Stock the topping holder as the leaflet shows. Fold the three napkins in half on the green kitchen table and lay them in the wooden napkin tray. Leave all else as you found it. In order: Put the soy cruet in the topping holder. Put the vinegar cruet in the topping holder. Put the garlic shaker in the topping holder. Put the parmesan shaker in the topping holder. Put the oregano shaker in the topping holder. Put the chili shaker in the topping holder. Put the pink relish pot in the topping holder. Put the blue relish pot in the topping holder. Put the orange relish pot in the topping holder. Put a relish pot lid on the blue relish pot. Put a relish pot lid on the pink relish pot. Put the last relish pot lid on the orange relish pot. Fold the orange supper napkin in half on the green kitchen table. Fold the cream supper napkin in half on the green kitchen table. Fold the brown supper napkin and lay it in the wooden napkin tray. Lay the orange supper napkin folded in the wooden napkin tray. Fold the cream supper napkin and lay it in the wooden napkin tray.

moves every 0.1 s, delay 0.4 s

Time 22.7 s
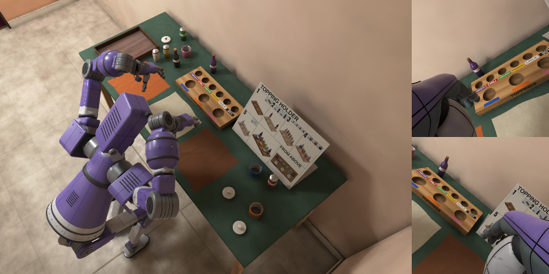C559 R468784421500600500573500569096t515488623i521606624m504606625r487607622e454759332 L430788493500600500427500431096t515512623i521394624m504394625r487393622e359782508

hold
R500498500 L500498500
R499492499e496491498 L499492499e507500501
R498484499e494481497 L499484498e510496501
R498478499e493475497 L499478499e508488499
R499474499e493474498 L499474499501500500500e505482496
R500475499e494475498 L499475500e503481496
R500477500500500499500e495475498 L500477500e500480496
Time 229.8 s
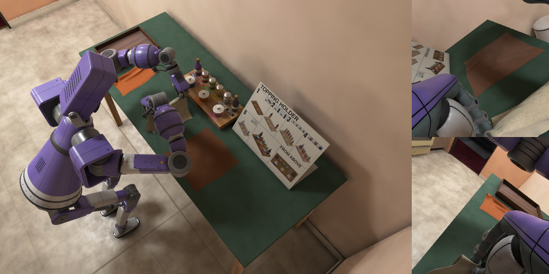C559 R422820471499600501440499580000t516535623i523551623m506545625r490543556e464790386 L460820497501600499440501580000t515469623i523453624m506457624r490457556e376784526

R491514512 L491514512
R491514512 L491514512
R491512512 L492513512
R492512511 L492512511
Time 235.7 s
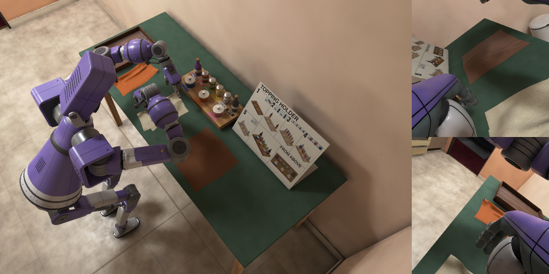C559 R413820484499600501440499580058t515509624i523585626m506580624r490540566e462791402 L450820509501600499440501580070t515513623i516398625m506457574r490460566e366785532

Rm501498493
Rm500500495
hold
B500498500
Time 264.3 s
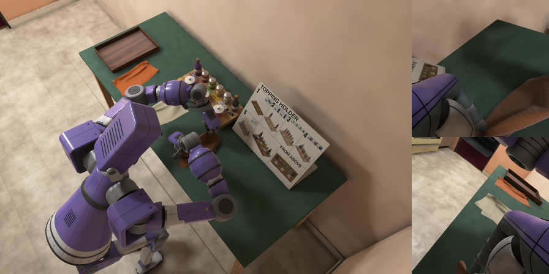C559 R457827423499600501440499580000t515527624i519540622m506545563r490544555e506795340 L497828446500600499441501580001t515473624i518459622m506455563r490457556e412789471

R493511510 L493510510
R493511510 L493510509
R493510509 L493510509
R493510508 L493508509
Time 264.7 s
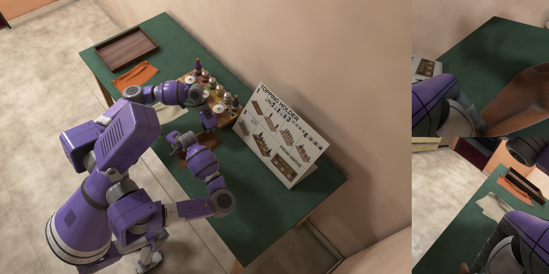C559 R453833428499600501440499580000t515527624i519540622m506545563r490544555e504797346 L493834451500600499441501580001t515473624i518459622m506455563r490457556e408792473

R494509508 L494508509
R494509509 L494508508
R494508508 L495508507e494500502
R496505505 L497504504
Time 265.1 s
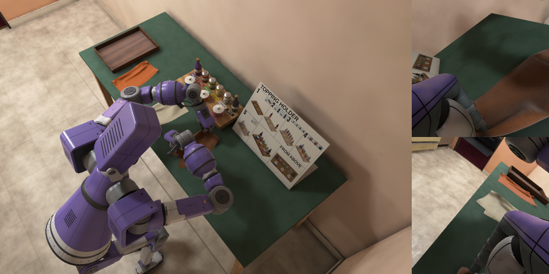C559 R450837432499600501440499580000t515527624i519540622m506545563r490544555e503799350 L490837454500600499441501581001t515473624i518459622m506455563r490457556e406794474

L499501502
hold
hold
R503495495 L503495496
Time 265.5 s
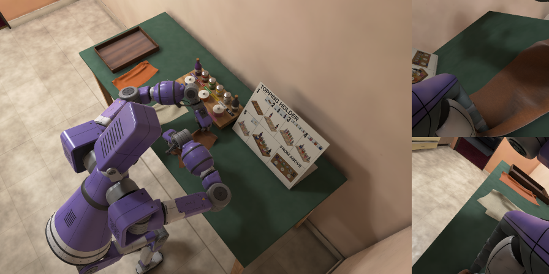C559 R448840435499600501440499580000t515527624i519540622m506545563r490544555e501801353 L488841458500600499441501581001t515473624i518459622m506455563r490457556e403795475

R507489490500499500500 L507489491500499500500
R509485488 L509485488
R509484488 L510486487
R509484487 L510485488
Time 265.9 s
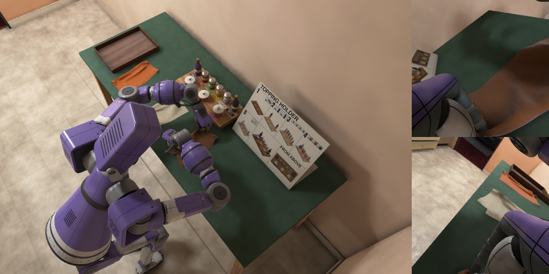C559 R447841436499600501440499580000t515527624i519540622m506545563r490544555e501802354 L488841458500600499441501580001t515473624i518459622m506455563r490457556e403795475

R510484487 L510485487
R510483486 L510484486
R511481485 L511483486500499499500
R511480484 L512482485
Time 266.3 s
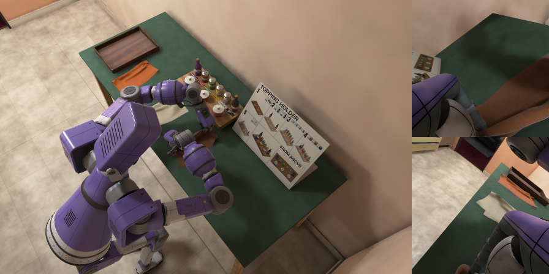C559 R451834431500600501440499580000t515527624i519540622m506545563r490544555e503799349 L491835453500600499440501580001t515473624i518459622m506455563r490457556e406793474

R512481484 L512481484
R513480483e505486482 L512480483e514486493
R513480484 L512482484
R512480484 L512481484
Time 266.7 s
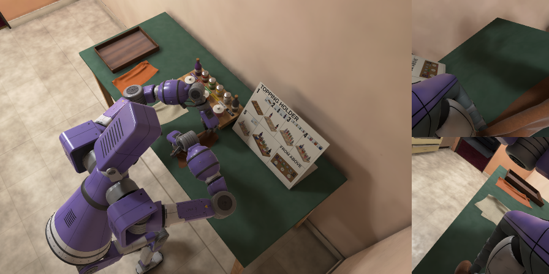C559 R455827425499600501440499580000t515527624i519540622m506545563r490544555e505795343 L496828448501600499439501579001t515473624i518459622m506455563r490457556e410790472

R512481484 L512481484
R512481484 L511482485
R511481485 L511482486
R510480487 L510482487
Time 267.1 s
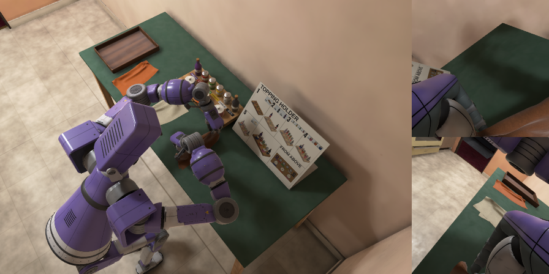C559 R461817417500600501440499580000t515527624i519540622m506545563r490544555e507789334 L502819440501600499439501579001t515473624i518459622m506455563r490457556e418784469

R509482488 L509482489
R509482490 L508482490
R508482491 L507483490
R507482492 L506484491
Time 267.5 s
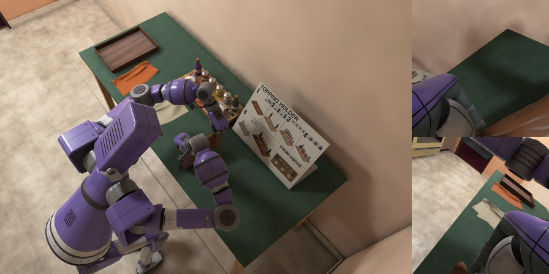C559 R466809410499600501439499580000t515527624i519540622m506545563r490544555e508786327 L506811434501600499439501579001t515473624i518459622m506455563r490457556e423780464

R505483492 L506485492
R503490495 L504491496
L501497498
hold
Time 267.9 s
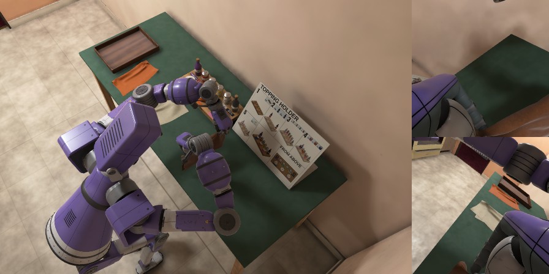C559 R469802406499600501440499580000t515527624i519540622m506545563r490544555e508782324 L509804430501600499439501579001t515473624i518459622m506455563r490457556e427776461

hold
L500500501
hold
hold
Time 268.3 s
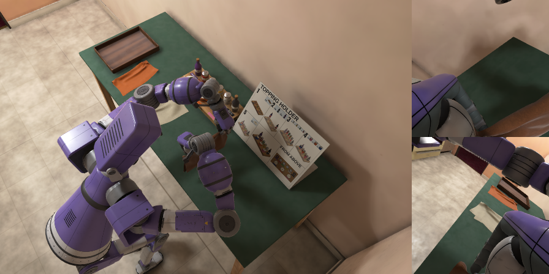C559 R470799405499600501439499580000t515527624i519540622m506545563r490544555e508781323 L510802428501600499439501579001t515473624i518459622m506455563r490457556e428774459

hold
hold
hold
hold
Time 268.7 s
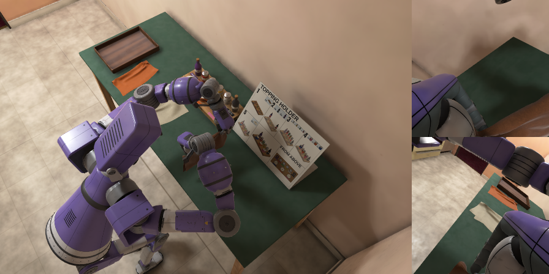C559 R470799405499600501439499580000t515527624i519540622m506545563r490544555e508781323 L510802429501600499439501579001t515473624i518459622m506455563r490457556e428774459

hold
hold
hold
hold
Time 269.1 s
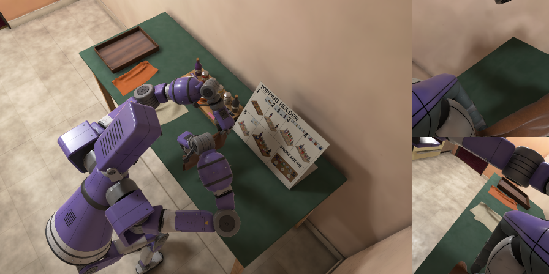C559 R470799405499600501439499580000t515527624i519540622m506545563r490544555e508781323 L510802429501600499439501579001t515473624i518459622m506455563r490457556e428774459

hold
hold
hold
hold
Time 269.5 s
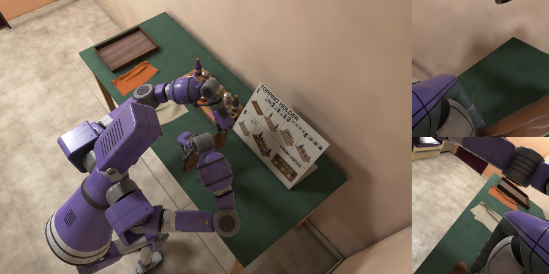C559 R470799405499600501439499580000t515527624i519540622m506545563r490544555e508781323 L510802429501600499439501579001t515473624i518459622m506455563r490457556e428774459

hold
hold
hold
hold
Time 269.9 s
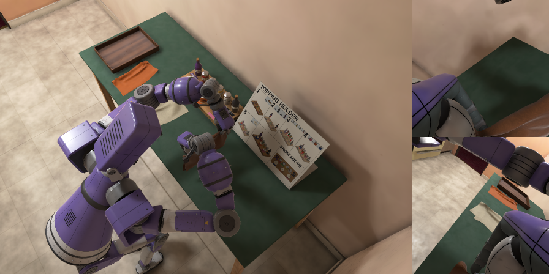C559 R470799405499600501439499580000t515527624i519540622m506545563r490544555e508781323 L510802429501600499439501579001t515473624i518459622m506455563r490457556e428774459

B500502500
B500504500
B500505500
B501507500
B501509500
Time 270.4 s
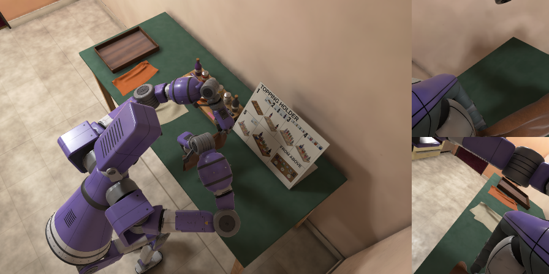C559 R470799405499600501439499580000t515527624i519540622m506545563r490544555e508781323 L510802429501600499439501579001t515473624i518459622m506455563r490457556e428774460

B501511500
B500513500
B500515500
B501517500
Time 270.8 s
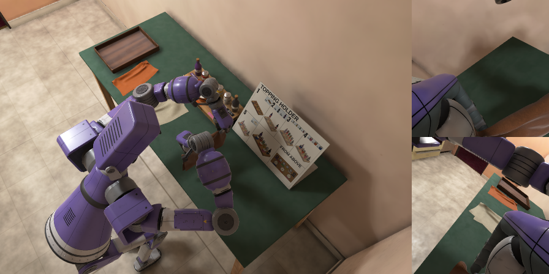C559 R469799406499600501439499580000t515527624i519540622m506545563r490544555e507781325 L509802430501600499439501579001t515473624i518459622m506455563r490457556e427774461

B501519500
B501520499
B501521499
B501523500
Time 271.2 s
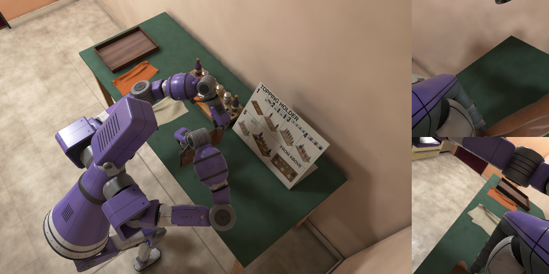C559 R466799411499600501439499580000t515527624i519540622m506545563r490544555e504781329 L506802435501600499439501579001t515473624i518459622m506455563r490457556e424774465

L500500500 B501525500
B502527500
B502528500
B501529500
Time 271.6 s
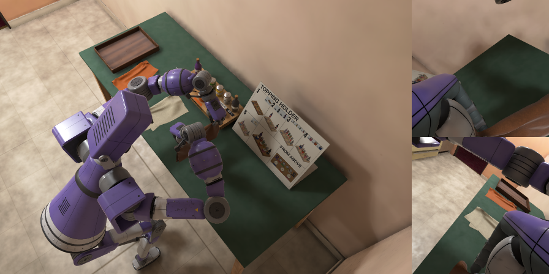C559 R461799418499600501440499580000t515527624i519540622m506545563r490544555e499781336 L501802441501600499439501580001t515473624i518459622m506455563r490457556e419774472

B501530500
B502532499
B502534499
B502535500
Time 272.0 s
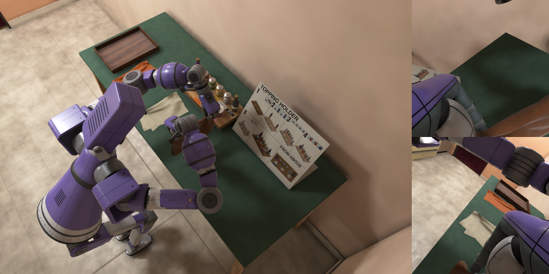C559 R455799427499600501440499580000t515527624i519540622m506545563r490544555e493781345 L495802451501600499439501580001t515473624i518459622m506455563r490457556e413774482

B502536500
B502537500
B502538499
B502538500
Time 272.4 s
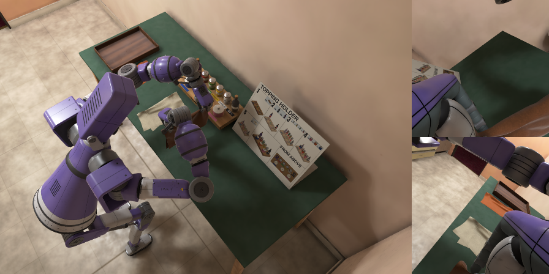C559 R447799438499600501440499580000t515527624i519540622m506545563r490544555e485781356 L488802461501600499440501580001t515473624i518459622m506455563r490457556e406774492

B502539500
B502539500
B502541499
B502541499
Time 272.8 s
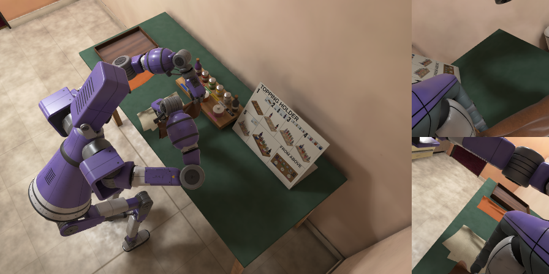C559 R439799451499600501440499580000t515527624i519540622m506545563r490544555e477781369 L479802474501600499440501580001t515473624i518459622m506455563r490457556e397774505

B502541500
B502542500
B502543500
B502543499
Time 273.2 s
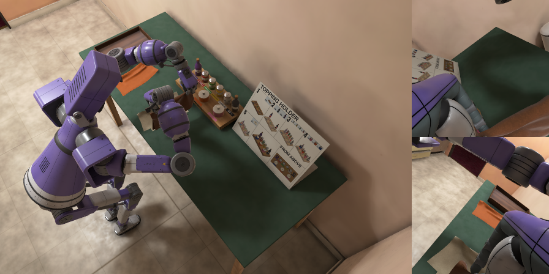C559 R430799464499600501440499580000t515527624i519540622m506545563r490544555e467781383 L470802488501600499440501580001t515473624i518459622m506455563r490457556e388774519

B502541499
B502542499
B502542500
B502542500
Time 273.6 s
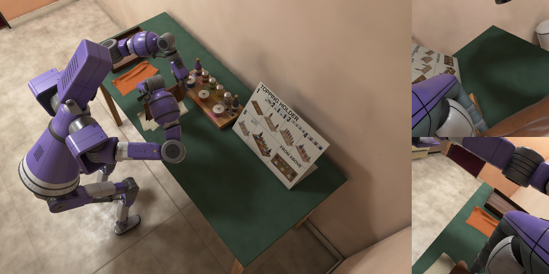C559 R420799479499600501440499580000t515527624i519540622m506545563r490544555e457781397 L460802503501600499440501580001t515473624i518459622m506455563r490457556e378774534

B502542500
B502541500
B503541500
B503540499
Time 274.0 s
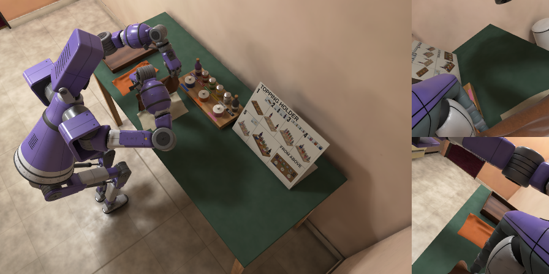C559 R410799494499600501440499580000t515527624i519540622m506545563r490544555e447781412 L450802517501600499440501580001t515473624i518459622m506455563r490457556e368774548

B502540499
B502539500
B502538500
B502538500
